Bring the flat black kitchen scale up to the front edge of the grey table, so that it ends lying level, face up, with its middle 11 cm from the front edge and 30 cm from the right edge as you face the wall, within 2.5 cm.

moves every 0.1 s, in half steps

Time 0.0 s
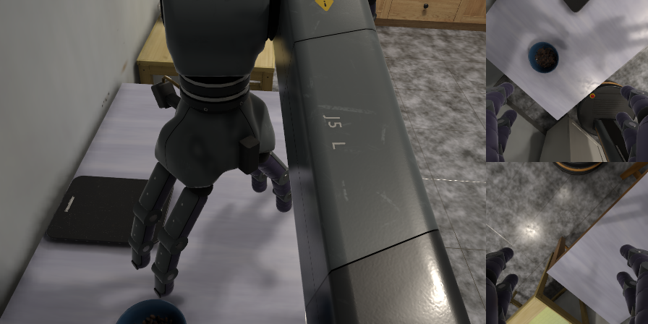C542 R554598462500600500425500434151t522413676i522587676m478587676r478413676e659547440 L497597328500600500575500566151t522588676i522412676m478412676r478588676e527560228

hold
Lt500502499i500498499m500498499r500502499
Lt500510494i500490495m500490495r500510495
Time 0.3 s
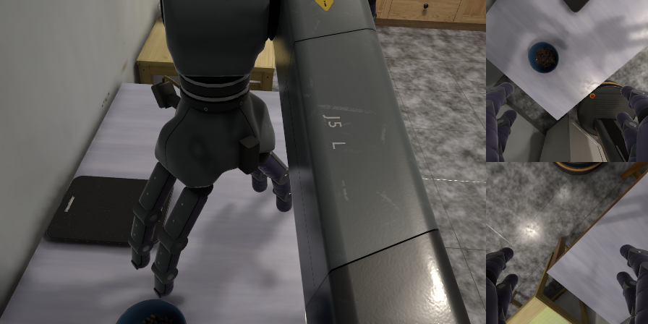C542 R554598462500600500425500434151t522413676i522587676m478587676r478413676e659547440 L497597328500600500575500566151t522589675i522411675m478411675r478589675e527560228

R500500500 Lt500520488i500480489m500480489r500520489
Lt500522483i500476485m500476485r500524485
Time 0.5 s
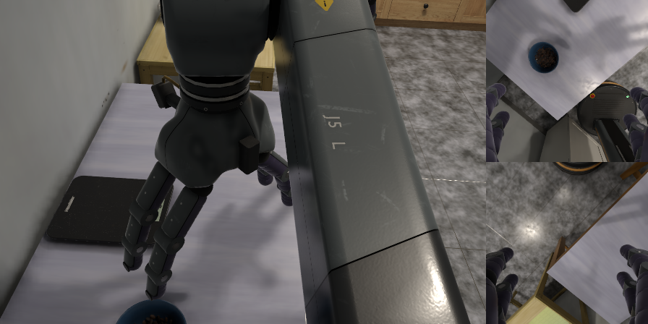C542 R554598462500600500425500434151t522413676i522587676m478587676r478413676e659547440 L497597328500600500575500566151t522602667i522399669m478399669r478601669e527560228

Lt500516487i500481487m500481487r500519487
Lt500509491i500489492m500489492
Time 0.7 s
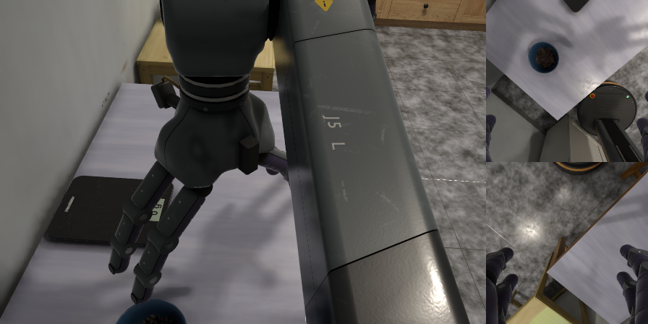C542 R554598462500600500425500434151t522413676i522587676m478587676r478413676e659547440 L497597328500600500575500566151t522613658i522387661m478387661r478613661e527560228

Lt500503497
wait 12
Le500500500
Le500500500
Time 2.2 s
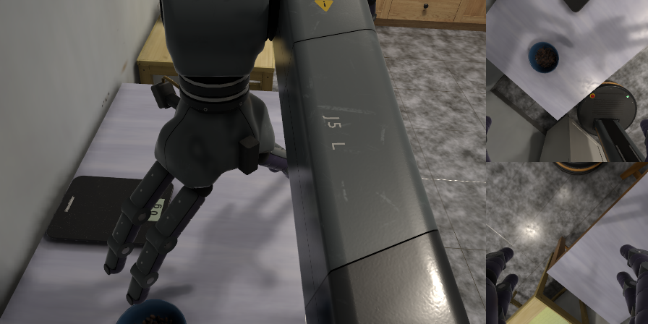C542 R554598462500600500425500434151t522413676i522587676m478587676r478413676e659547440 L497597328500600500575500566151t522615656i522384659m478384659r478615659e527560228

Le495520505
Le492534511
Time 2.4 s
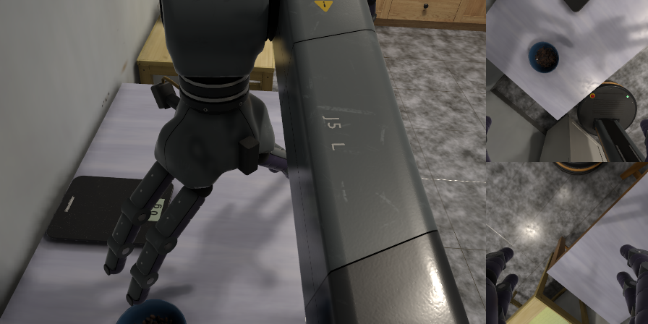C542 R554598462500600500425500434151t522413676i522587676m478587676r478413676e659547440 L497597328500600500575500566151t522615656i522384659m478384659r478615659e527561228

L502498502e492544513
Lt500496503i500502501m500502501r500498501e488560520
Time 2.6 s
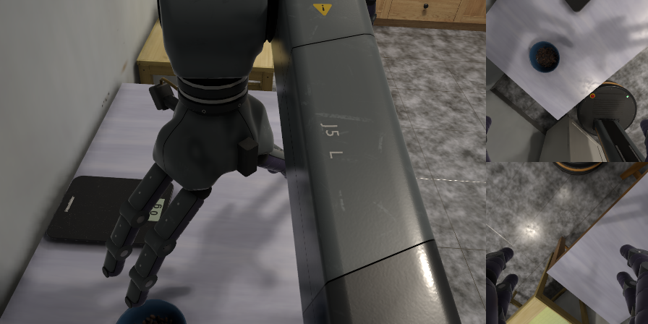C542 R554598462500600500425500434151t522413676i522587676m478587676r478413676e659546440 L496597327500600500574500567151t522615656i522384659m478384659r478615659e527563228

R504498503 L498502512500500500500t500493506i500506503m500506503r500494503e482564533
R505496505 L492508521500498500500i500506503m500506503r500494503e481552535
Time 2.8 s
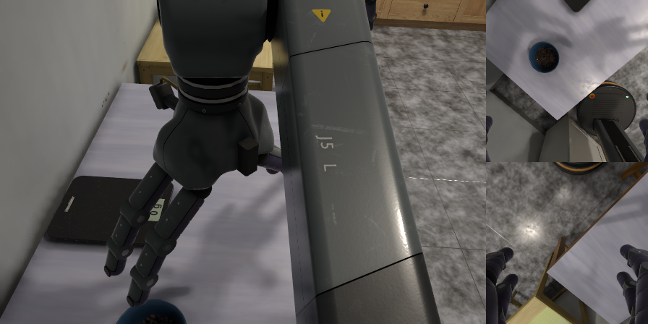C542 R554598462500600500425500434151t522413676i522587676m478587676r478413676e659547440 L496597328500600500574499567151t522611659i522387660m478387660r478613660e525569230

R509492508 L482506531500494500500i500506502m500506502r500495502e478542543
R512490510 L474508540500490500500t500498501i500507504m500507504r500493504e474536554
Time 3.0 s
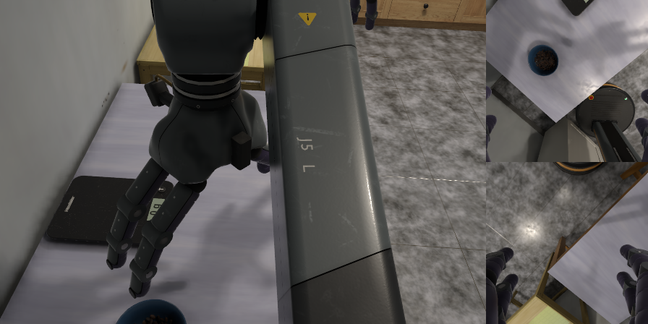C542 R555597463500600500425500434151t522413676i522587676m478587676r478413676e660546441 L494598331500600500573499568151t522608662i522391662m478391662r478609662e523574235

R516490513 L470514543500488502500t500500501i500501501m500501501r500499501e475530556
R517484515 L462514552500486502500e474518560
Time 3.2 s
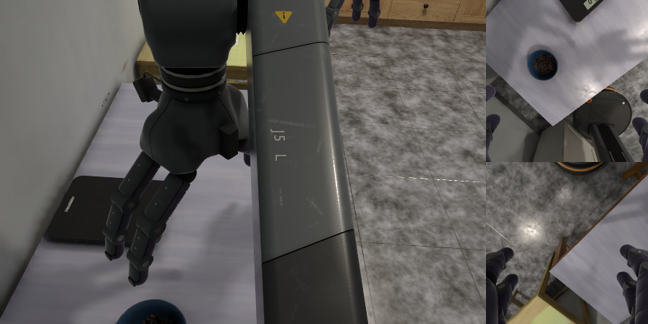C542 R556596464500600500425500434151t522413676i522587676m478587676r478413676e661546441 L491599336500600500570500572151t522607662i522394664m478394664r478606664e520578241

R521482518 L456518561500484500500e473512566
R525482521 L451520568500482502500r500501499e477518569
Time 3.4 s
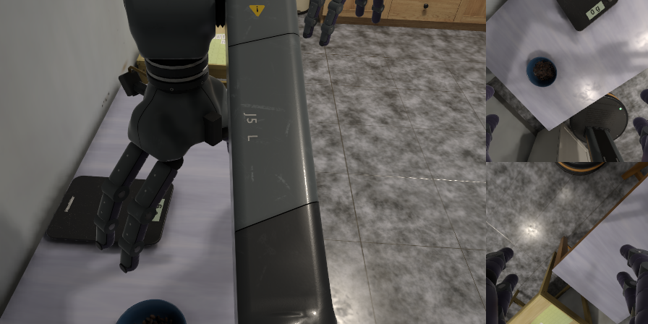C542 R559594466500600500425500434151t522413676i522587676m478587676r478413676e663546441 L486601342501600499565500576151t522608663i522392663m478392663r478607663e517580249

R526478525 L445526575502478502500e478508575
R528476526 L440530580502476502500e478490573
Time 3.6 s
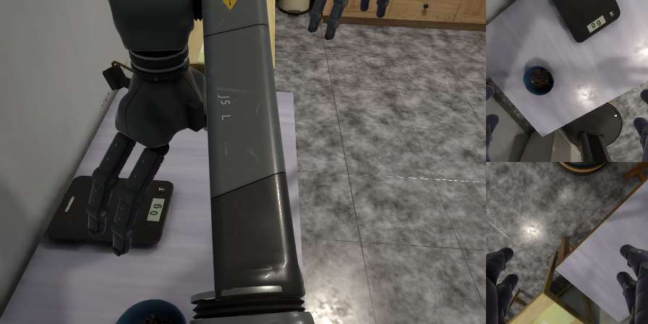C542 R561592469500600500425500434151t522413676i522587676m478587676r478413676e665545442 L480604350501600499559500581151t522608663i522392663m478392663r478608663e515581258

R527480521 L438536582502474502500e480482572
R521484518 L438540582504474503500e486490573
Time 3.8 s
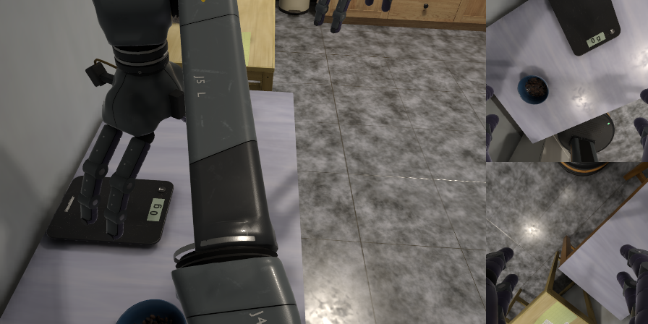C542 R564589471500600500425500434151t522413676i522587676m478587676r478413676e667544442 L474607359501600499551501586151t522608663i522392663m478392663r478608663e512579267

R514488513 L440546580504476503500e492500578
R509492508 L443552577502476502500
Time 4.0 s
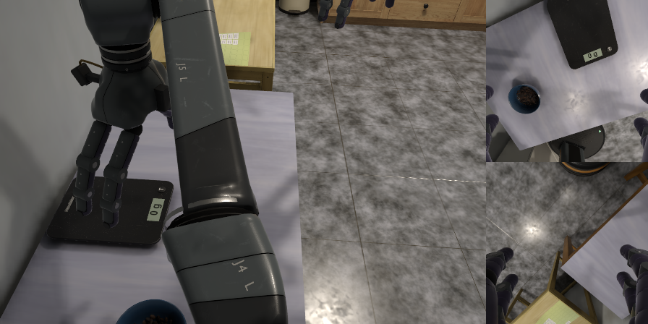C542 R566588473500600500425500434151t522413676i522587676m478587676r478413676e668544442 L467612368501600499543500590151t522608663i522392663m478392663r478608663e511579276

L444562573502474502500
L448570570504474503500
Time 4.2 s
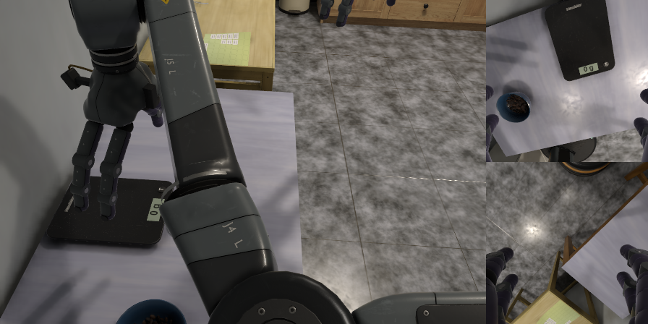C542 R566588473500600500425500434151t522413676i522587676m478587676r478413676e668544442 L461618376502600498534501594151t522608663i522392663m478392663r478608663e512580286

L453578565503476505500
L457586555503476505500
